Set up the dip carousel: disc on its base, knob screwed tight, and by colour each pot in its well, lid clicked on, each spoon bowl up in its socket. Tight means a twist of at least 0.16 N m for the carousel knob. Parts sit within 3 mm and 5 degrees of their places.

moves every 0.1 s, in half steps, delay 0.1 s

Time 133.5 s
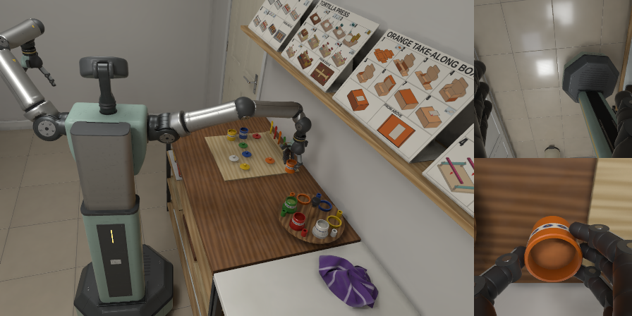C534 R598736591498600502459498591049t500467645i523525647m500533646r477522646e524654572 L266688648501600500599499516126t500576645i523426647m500426647r477426647e277619574

R529496399
R529498399
R529500401
R527504405
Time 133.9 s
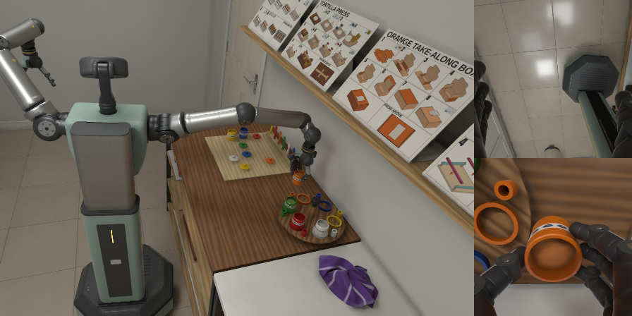C534 R604737569498600502460497591049t500467645i523525647m500533646r477522646e525659568 L266688648501600500599499516126t500576645i523426647m500426647r477426647e277619574

R526508409
R518516434
R512518457498500500500
R504510478
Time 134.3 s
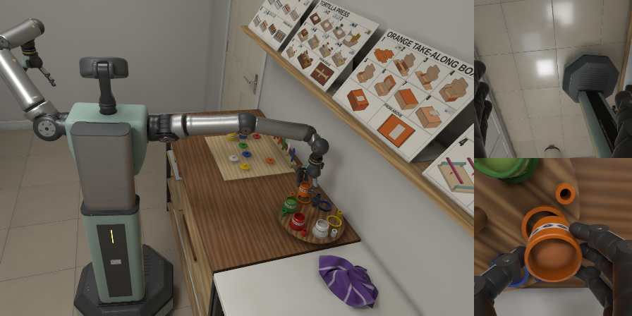C534 R610740553498600502460497591049t500467645i523525647m500533646r477522646e528668565 L266687648501600500599499516126t500576645i523426647m500426647r477426647e277619574

hold
R498496498
hold
hold
R500502498
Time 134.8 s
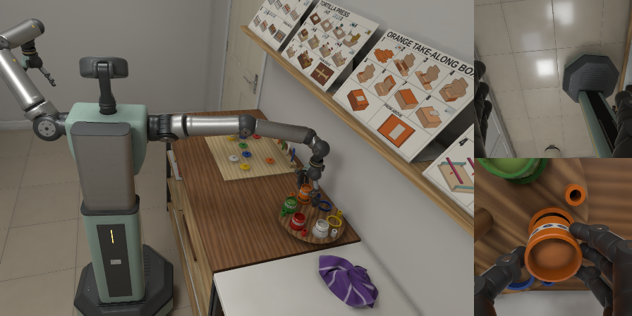C534 R610741551498600501460498591049t500467645i523525647m500533646r477522646e528670564 L266688648501600500599499516126t500576645i523426647m500426647r477426647e277619574

R500508500
R498510500
R498508498
R498506498
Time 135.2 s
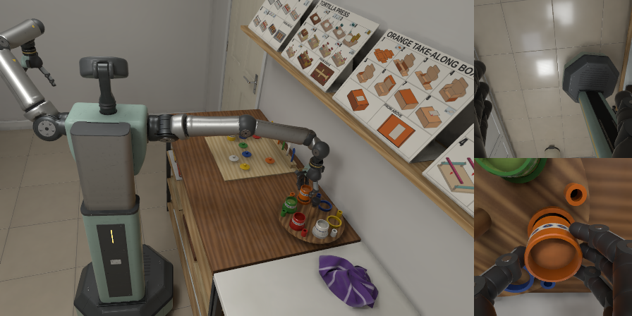C534 R610743552498600501460498591049t500467645i523525647m500533646r477522646e528671564 L266688648500600500599500516126t500576645i523426647m500426647r477426647e277619574

R498506498
R498508498
R498508498
R498508496
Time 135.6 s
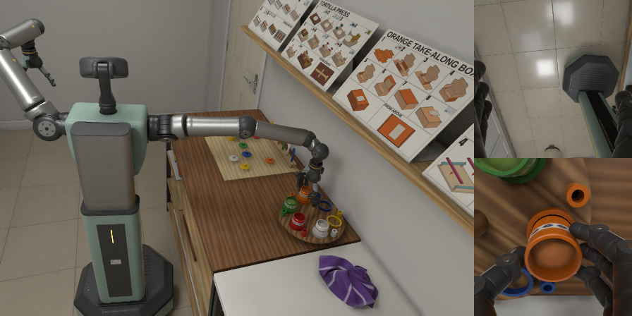C534 R610745552498600501460498591049t500467645i523525647m500533646r477522646e528672564 L266688648500600500599499516126t500576645i523426647m500426647r477426647e277619574

R498508496
R498508498
R498504498
R498500498
